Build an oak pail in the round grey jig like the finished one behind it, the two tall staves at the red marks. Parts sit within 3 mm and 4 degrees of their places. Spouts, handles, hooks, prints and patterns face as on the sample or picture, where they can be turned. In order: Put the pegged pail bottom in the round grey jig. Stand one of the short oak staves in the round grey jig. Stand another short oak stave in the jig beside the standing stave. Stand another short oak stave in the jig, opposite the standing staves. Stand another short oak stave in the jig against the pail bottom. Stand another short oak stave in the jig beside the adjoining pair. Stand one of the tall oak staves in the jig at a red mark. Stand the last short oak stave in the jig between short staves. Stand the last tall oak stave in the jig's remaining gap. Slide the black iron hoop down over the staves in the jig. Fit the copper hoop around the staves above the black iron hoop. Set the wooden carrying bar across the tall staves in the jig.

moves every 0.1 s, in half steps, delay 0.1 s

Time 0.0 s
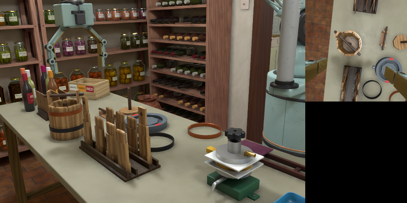C516 R434544528500600500579500562176e534396531

hold
B497500501
B491500504
B481500508
B471500512
B462500515
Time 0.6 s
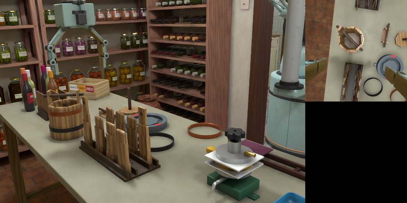C516 R437545521500600499578500563176e536396527

B454501518
B448502521
B442503523
B438504525
B435505526
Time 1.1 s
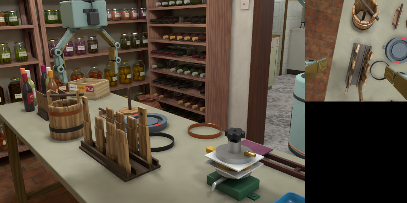C516 R455545483500600500573500569176e551396498

B434507527
B435508526
B437509526
B440510525
B444510523
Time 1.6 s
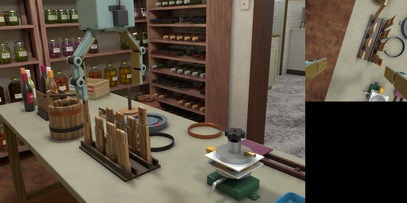C516 R479544435500600500566500575176e574396459

B450510520
B458509517
B466508515
B474507512
B483505507
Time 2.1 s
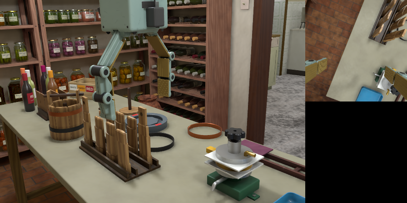C516 R497544401499600501560500580176e592396430

B492502503
hold
hold
hold
hold
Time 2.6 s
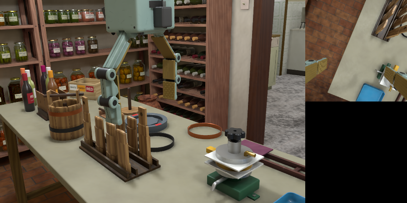C516 R500545397500600500560500580176e595396425

R499500514500498500460
R495502532500494500460
R493504560500490500460
R490506585500486500500
R488508611500482500460
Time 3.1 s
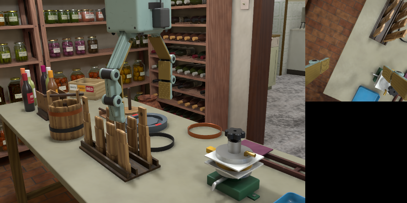C516 R499545406500600500555500584159e595396429

R485508623500480500460
R482508629500478500460
R484506629502478500460
R484508631502478500460
R484508629504478500460
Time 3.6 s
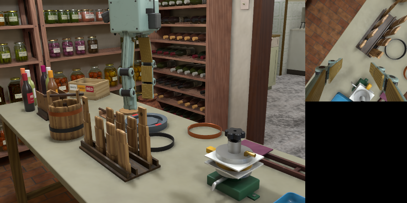C516 R495547439500600499537501593087e592395446

R484510629504478500460
R484508627504478500469
R484508629504478500500
R484508629502478500500
R482508629502478502500
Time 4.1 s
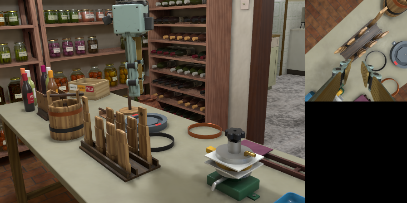C516 R491549474501600499517501599034e588399465

R482510631504478502500
R484508629504478500500
R484508627504478500500
R484510629504480502500
R484508629504480502500
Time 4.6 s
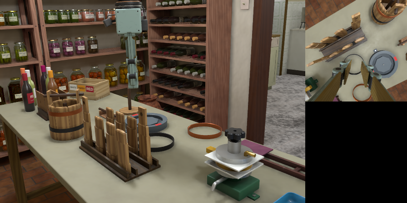C516 R486552508501600499496501600034e584406484

R482508629504478502500
R482510629504478502500
R484510627504478502500
R484508629504478502500
R482510629504478500500
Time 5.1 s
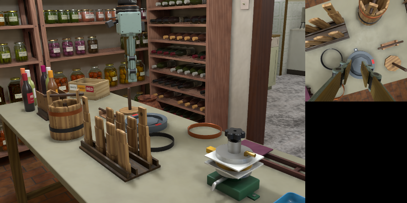C516 R482554543500600499475501597034e581417504

R482510629504478500500
R480510629504478502500
R482510629502478504500
R482512629502478502500
R483520623504480502500
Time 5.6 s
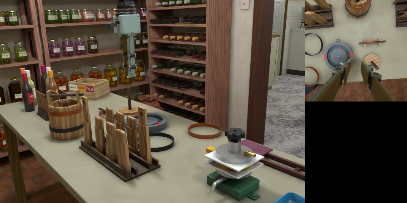C516 R478556578501600498455502590035e577435524

R483538603504484502500
R487554577504488502500
R490554543504492502500
R495538514
R496516500
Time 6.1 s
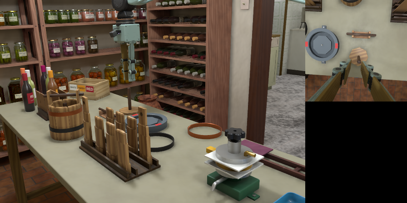C516 R475567599501600498445502583034e573461539

hold
hold
hold
hold
hold
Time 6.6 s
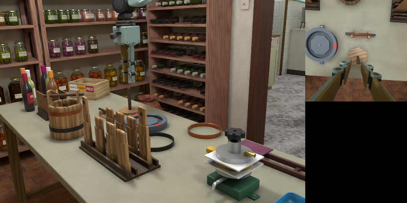C516 R475568599500600500445500583035e573460539

R496510502
R492524503
R492544503
R494556501
R496558502
R498554502
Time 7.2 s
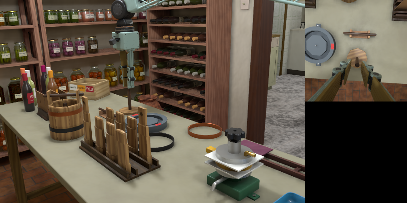C516 R473576599501600499445501583035e571466539

R500536500
R500520500502500502466
R500508500
R500502500
hold
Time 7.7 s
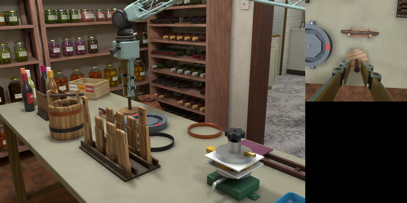C516 R473585599500600500445500583030e571470540

hold
hold
R500498500
R500488498
R503472494500502500500
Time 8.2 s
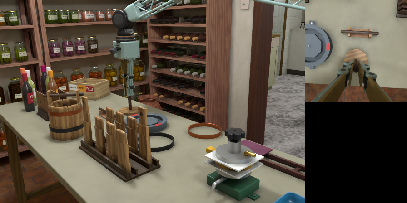C516 R473585599500600500445500583014e571469540

R508448479500506500500
R518434457500510500500
R530438430500514498500
R538452413500518498500
R543464400498522496500
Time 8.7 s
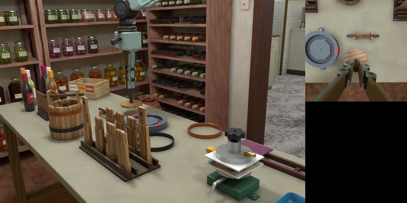C516 R477572591499600501451499587014e575450534

R546470390496524496500
R549478386496524496500
R549482384496524496500
R544500398496522496500
R534526419496518496500
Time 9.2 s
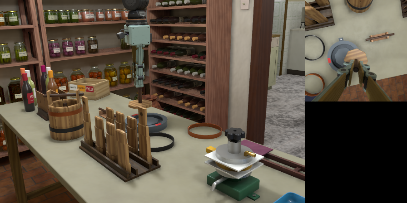C516 R489565562498600502471498596014e583421516

R521542452494512495500
R508536479
R502522496
hold
hold
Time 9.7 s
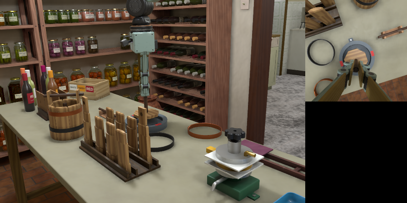C516 R494572550500600500480500598014e582419511

R498512504502500502500
R497524506
R498532504500500502500
R500528504
R500518502
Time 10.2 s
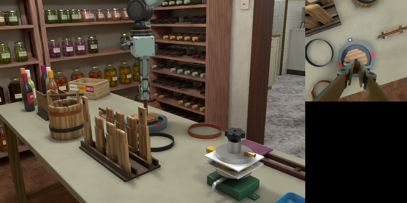C516 R494577550500600500480500598014e581421512

R500508500502500502519
hold
R500502500500500500500
hold
R500498500
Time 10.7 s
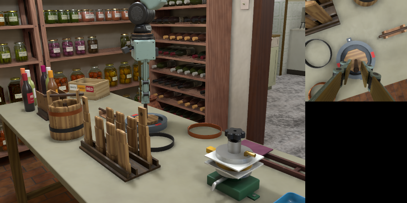C516 R494579551499600501480499598034e580422512

R500488500
R500474500
R500448500
R496428496500502500500
R486424481500514500500
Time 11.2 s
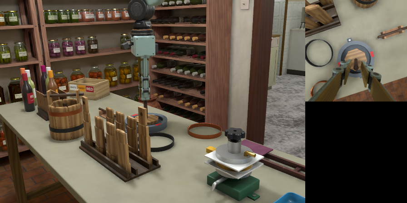C516 R494574551499600501480499598034e582419512

R474436459498528500500
R456468432498546498500
R442494412498560498500
R433514401500568498500
R435518402500568498500
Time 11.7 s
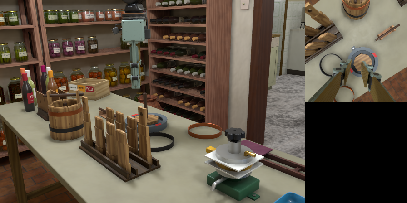C516 R485561537499600500512500599034e582415503

R435520400498568500500
R435520402498566502500
R442516412498560502500
R449514425498552502500
R465512447498538502500
